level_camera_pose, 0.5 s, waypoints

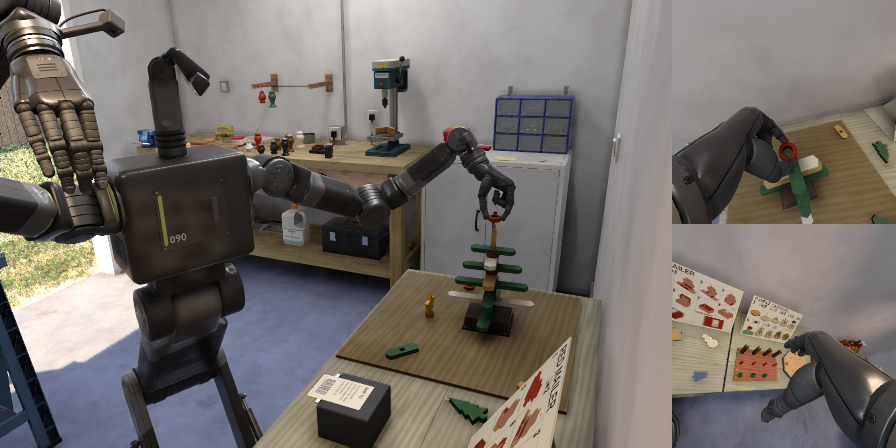R -309 136 616, 0 100 0, 60 0 -80, 96, tips 15 -12 123, 21 106 124, 4 106 125, -13 107 122, -28 104 102. L 385 429 1252, -17 87 -46, -94 0 35, 15, tips 15 -24 124, 15 -64 125, 6 -45 62, -10 -42 56, -22 -42 51. Base. Camera 739, -1 33 94, 100 4 0
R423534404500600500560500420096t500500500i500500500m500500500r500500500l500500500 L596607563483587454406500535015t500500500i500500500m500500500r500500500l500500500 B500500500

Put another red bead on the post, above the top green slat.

L596608562481587454408500539000t501487497i502512497m500500501l501500500
